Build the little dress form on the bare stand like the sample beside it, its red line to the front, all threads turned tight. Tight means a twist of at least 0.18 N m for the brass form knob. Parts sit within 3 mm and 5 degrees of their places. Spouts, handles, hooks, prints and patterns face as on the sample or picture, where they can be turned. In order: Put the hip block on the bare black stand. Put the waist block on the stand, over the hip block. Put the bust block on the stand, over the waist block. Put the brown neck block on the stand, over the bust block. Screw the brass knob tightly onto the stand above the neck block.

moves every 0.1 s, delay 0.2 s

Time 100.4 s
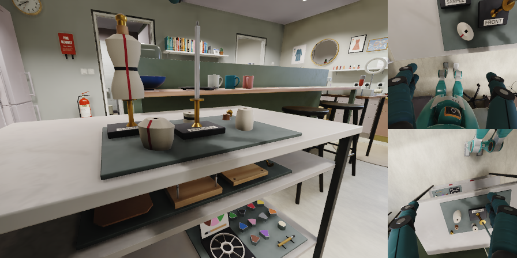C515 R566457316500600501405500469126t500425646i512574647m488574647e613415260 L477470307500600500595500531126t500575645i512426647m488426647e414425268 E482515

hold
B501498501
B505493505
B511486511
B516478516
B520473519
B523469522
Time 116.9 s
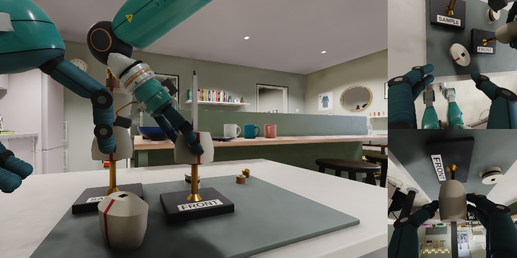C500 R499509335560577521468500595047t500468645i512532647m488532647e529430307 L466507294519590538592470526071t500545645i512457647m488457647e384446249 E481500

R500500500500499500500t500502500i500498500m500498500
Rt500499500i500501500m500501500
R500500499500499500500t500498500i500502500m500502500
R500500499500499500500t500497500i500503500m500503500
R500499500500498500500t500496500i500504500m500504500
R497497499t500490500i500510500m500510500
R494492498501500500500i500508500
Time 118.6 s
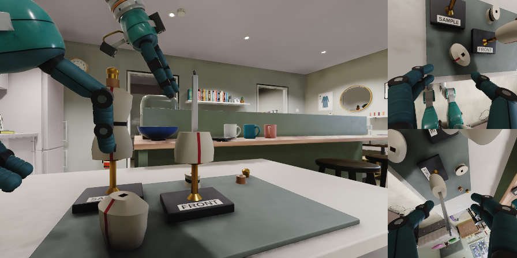C500 R488478340540586532493469595071t500456645i512543647m488544647e535417299 L466507294519590538592470526071t500545645i512457647m488457647e384446249 E481500

R520526541508519527500e552524522
R520535538505518527500e549524516
R517541533503517528500
R515547527501517528500
R512551517499517528500
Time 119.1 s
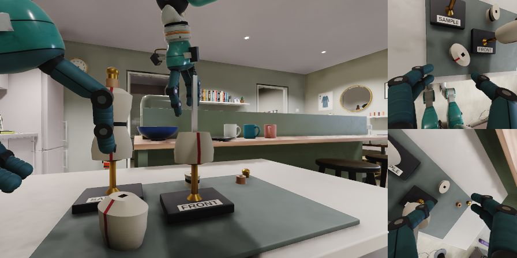C500 R497490363504592539547464581071t500456645i512543647m488544647e567430311 L466507294519590538592470526071t500545645i512457647m488457647e384446249 E481500

R509554507498516527500
R507552498497513524500e530525502
R505546492496510520500
R504533491497507514500
R502520493498505508500
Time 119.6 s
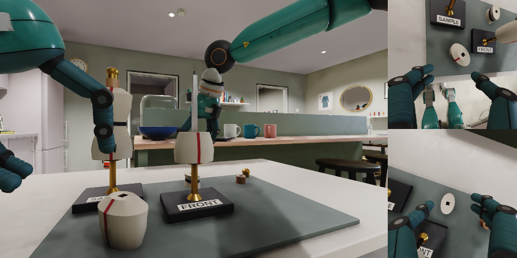C500 R501514368474588540576493565071t500456645i512543647m488544647e582442313 L466507294519590538592470526071t500545645i512457647m488457647e384446249 E481500

R500509496
hold
hold
R501499501500500500500
R500500501t500504500i500496500m500496500
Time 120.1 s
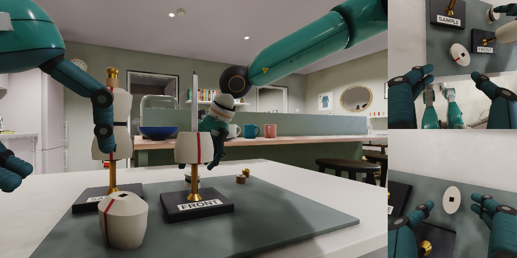C500 R502525365464585539581507559071t500456645i512543647m488544647e587447314 L466507294519590538592470526071t500545645i512457647m488457647e384446249 E481500

R499504501t500505500i500495500
R498509501t500505500i500495500m500495500
R497516503t500501500i500499500m500499500
R496521504t500504500i500497500m500497500
R496519504t500502500i500498500
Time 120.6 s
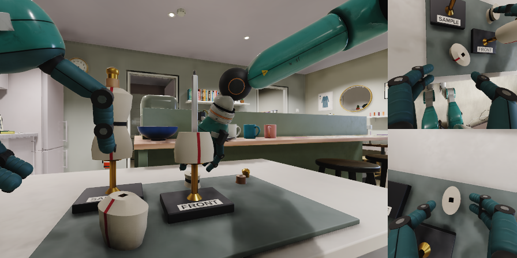C500 R502527366464585539581507559062t500460645i512539647m488540647e586449315 L466507294519590538592470526071t500545645i512457647m488457647e384446249 E481500

R498512503t500504500i500497500m500497500
R499506501t500499500i500499500
Rt500499500
hold
hold
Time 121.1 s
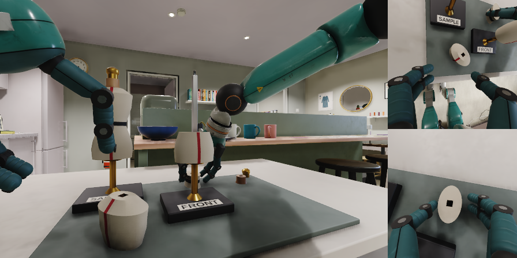C500 R500534367464585539581507559057t500463646i512537647m488537647e583452317 L466507294519590538592470526071t500545645i512457647m488457647e384446249 E481500

Rt500504500i500496500m500496500
Rt500505500i500495500m500495500
Rt500505500i500495500
Rt500505500i500495500m500495500
Rt500505500i500495500m500494500
Rt500505500i500494500
Rt500505500i500494500m500494500
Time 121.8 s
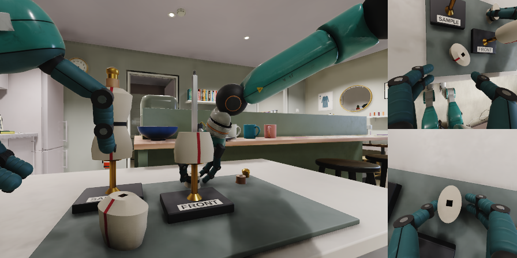C500 R500534367464585539581507559048t500468646i512531647m488535647e583452317 L466507294519590538592470526071t500545645i512457647m488457647e384446249 E481500

Rt500505500i500494500m500494500
Rt500501500i500494500m500494500
Ri500499500m500494500
Ri500500499m500494499
Rm500494499
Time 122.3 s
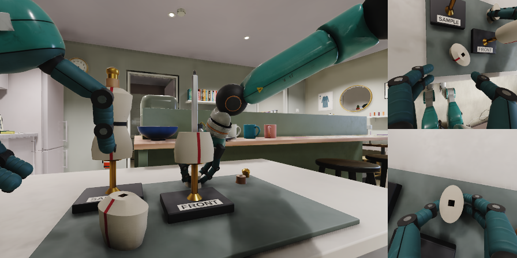C500 R500534367464585539581507559036t500472646i512525647m488526647e583452317 L466507294519590538592470526071t500545645i512457647m488457647e384446249 E481500

Rt500502499i500497499m500499499
Rt500506498i500494499m500497499
Rt500510497i500492498m500494498
Rt500511497i500491498m500492498
R500499500
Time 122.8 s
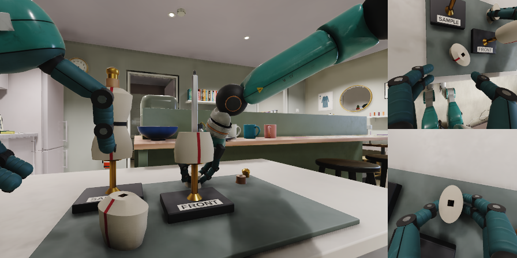C500 R500534367464585539581507559034t500473645i512524647m488523647e583452317 L466507294519590538592470526071t500545645i512457647m488457647e384446249 E481500

R499496500
R500492500
R501482501499502500500e501489496
R503472501498505500500
R505462502497510499500
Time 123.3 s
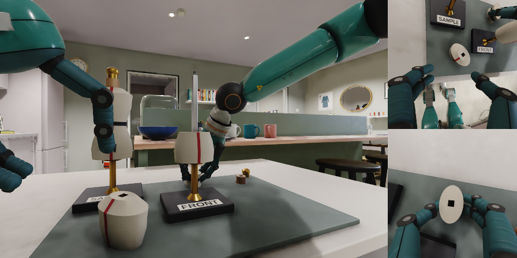C500 R500532367464585539581507558033t500473645i512524647m488522646e584450316 L466507294519590538592470526071t500545645i512457647m488457647e384446249 E481500

R508455502496514499500
R508448501495519499500e500476490
R509446499494523498500e494473490
R506444495494526498500e488472491
R505445491495528498500e484473491
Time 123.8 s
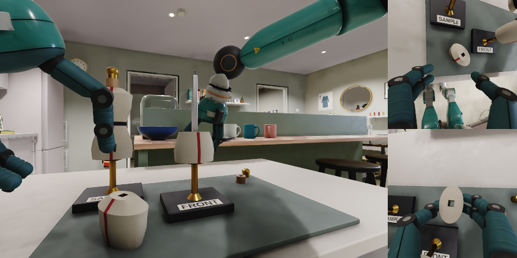C500 R504509368476588541593509535033t500473645i512524647m488522646e584438311 L466507294519590538592470526071t500545645i512457647m488457647e384446249 E481500

R501447487496530498500e478472491
R498448482497533497500e473475493
R493449477499533497500e470482497
R490453474500533497500e466485497
R489458470501533496500
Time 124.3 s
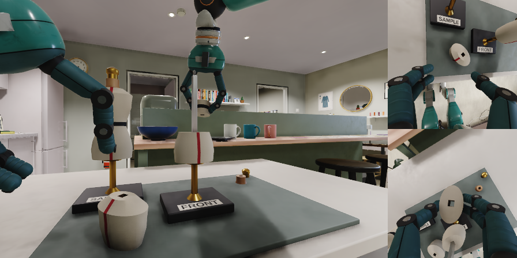C500 R506479361502591541597507479033t500473645i512524647m488522646e573425307 L466507294519590538592470526071t500545645i512457647m488457647e384446249 E481500

R488463466503533495500
R488473463505532495500
R491484463505530495500
R495497471505524496500
R498506480504517497500
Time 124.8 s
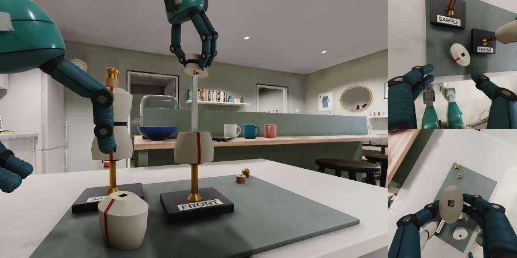C500 R501461345529588537572505431033t500473645i512524647m488522646e556417302 L466507294519590538592470526071t500545645i512457647m488457647e384446249 E481500

R500507488502510498500
R500505496
R500503499
hold
hold
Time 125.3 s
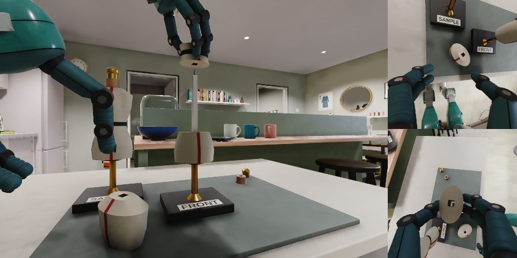C500 R500462335542585533551507414033t500473645i512524647m488522646e549414300 L466507294519590538592470526071t500545645i512457647m488457647e384446249 E481500

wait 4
R500501500500501500500i500490497
R500502499500502500500
R500504499500502500500
R500506499500502500500
R500509499500502500500
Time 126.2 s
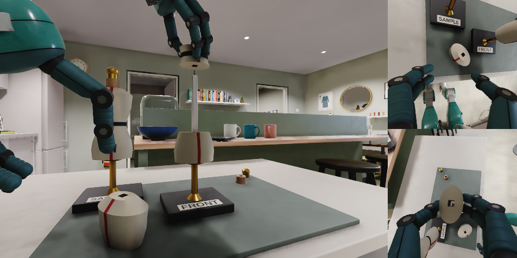C500 R500462335543585532550507414033t500473645i512524647m488522646e549415300 L466507294519590538592470526071t500545645i512457647m488457647e384446249 E481500

R499511499
R499515500
R500520500
R501529500e500506506
R500538500e498509508
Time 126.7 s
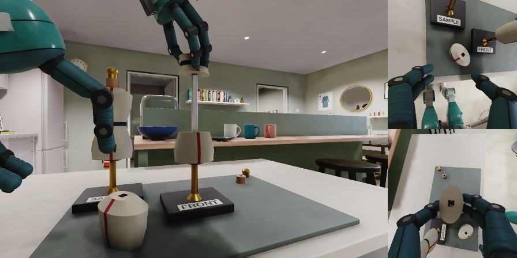C500 R500469335543585531548507413033t500473645i512524646m488522646e549417302 L466507294519590538592470526071t500545645i512457647m488457647e384446249 E481500

R500544500e497513510
R500545500
R500537499
R500528499
R500517500
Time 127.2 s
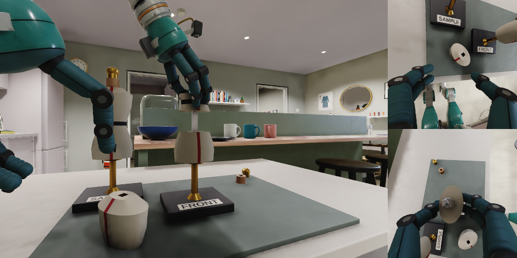C500 R500490335543585531548507413033t500473645i512524646m488522646e547423307 L466507294519590538592470526071t500545645i512457647m488457647e384446249 E481500

R500507500
hold
hold
R500501500t500507499i500493498m500495499
Rt500502500i500498500m500498500
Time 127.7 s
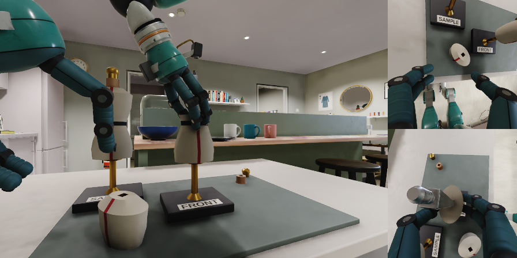C500 R500496335543585531548507413033t500473645i512524646m488522646e547425308 L466507294519590538592470526071t500545645i512457647m488457647e384446249 E481500

R500500500500499500500t500499500i500501500m500501500
R500500500500498500500t500498500i500502500m500502500 L500500501499500500500
Rt500497500i500503500m500504500 L501501503498498499500
R500500500500499500500t500496500i500504500m500505500 L503502505495495499500
R498496499499498500500t500489500i500512500m500514500 L506504510490490497500
R496490498i500513500m500514500 L509505516487485496500
R494477498497497502500 L510507519483482496500
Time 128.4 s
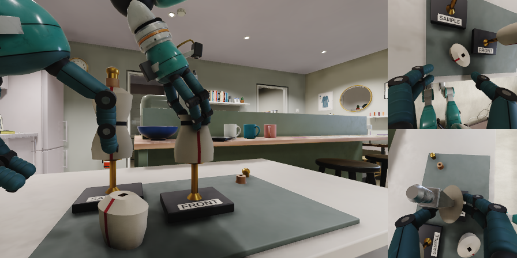C500 R500496335542585532550507414040t500469645i512527647m488526647e547425308 L466508295518592535590470530071t500545645i512457647m488457647e385446251 E481500

R495466499494495504500t500497500 L510508520481480496500
R506462506490491506500 L510510521480478497500e522505524
R517467515487487508500 L509513520480478498500
R529484525486484509500 L508514518482480499500
R535504532487483509500e546516507 L506516515484484500500
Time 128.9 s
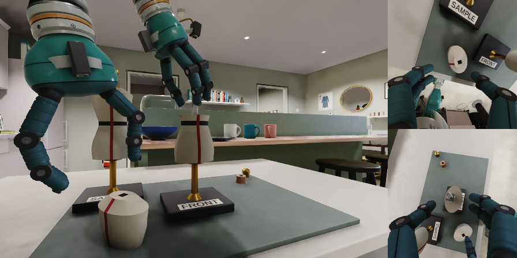C500 R500481335533591526560501420063t500459645i512540647m488539647e557422307 L472512305517598508569482571071t500545645i512457647m488457647e398450266 E481500

R534519536488483509500e540521508 L504512511489489500500
R530529538489484509500 L502508505494493500500
R525536539491484508500 L500504502497496500500
R521539538493485508500
R517539536494486507500
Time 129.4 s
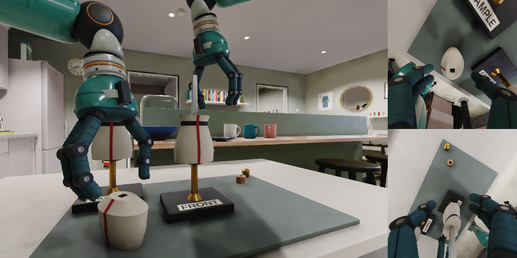C500 R516488353512599510581496442063t500459645i512540647m488539647e576434312 L474519310518598490550500586071t500545645i512457647m488457647e404455272 E481500

R514537532495488506500
R508527522497492504500
R505517514498495503500
R502508506
hold
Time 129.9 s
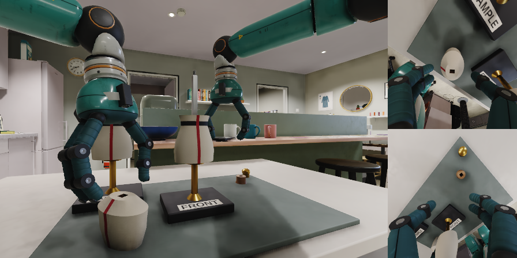C500 R523506368501600501591499459063t500459645i512540647m488539647e578445316 L474519310518598489550500587071t500545645i512457647m488457647e404455272 E481500

hold
hold
L500505500t500499500i500501500m500501500
L501510499
L502518499
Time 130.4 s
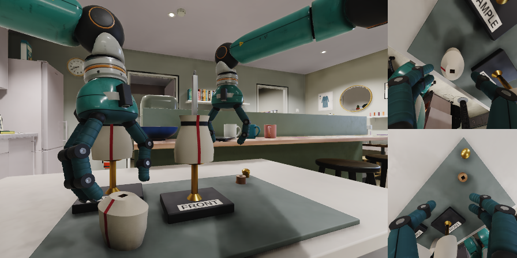C500 R524508370500600500592500461063t500459645i512540647m488539647e577447317 L474519310518598490550500587071t500545645i512457647m488457647e404455272 E481500

L502522499
L502520499
L501513499
L501507500
hold
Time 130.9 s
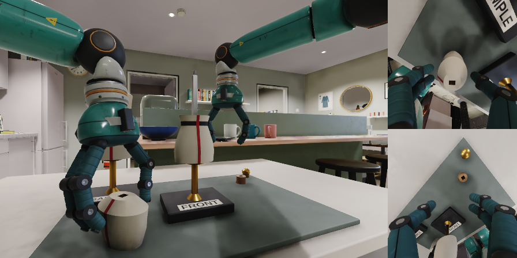C500 R524508370500600500592500461063t500459645i512540647m488539647e578446317 L475528310518598489550500587069t500544645i512457647m488457647e404459273 E481500

L500500500
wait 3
Lt500495500i500505500m500505500
hold
Lt500495500i500505500m500505500
Lt500495500i500505500m500505500
Lt500495500i500505500m500505500
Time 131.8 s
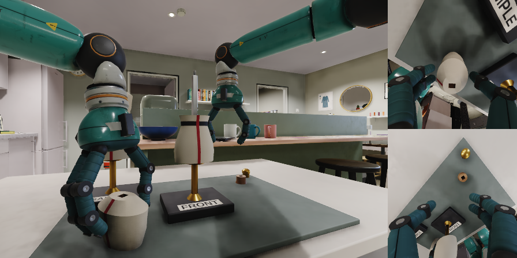C500 R524508370500600500592500461063t500459645i512540647m488539647e578446317 L475529310518598489550500587063t500540645i512460647m488460647e404460273 E481500

Lt500495500i500505500m500505500
Lt500495500i500505500m500505500
Lt500495500i500506500m500506500
Lt500501500i500506500m500502500
Lt500498499i500502499m500502499
Lt500493499i500504499m500505499
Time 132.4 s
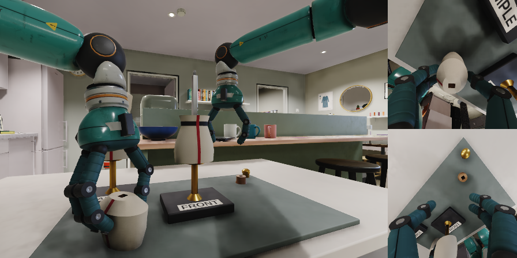C500 R524508370500600500592500461063t500459645i512540647m488539647e578446317 L475529310518598489550500587049t500535646i512469647m488468647e404460273 E481500

Lt500488497i500506498m500507498
L500498500
L500495500t500489498i500508498m500508498
L501487501
L501477502500499500500
L502466504501497500500
L503457506500494501500e506476497
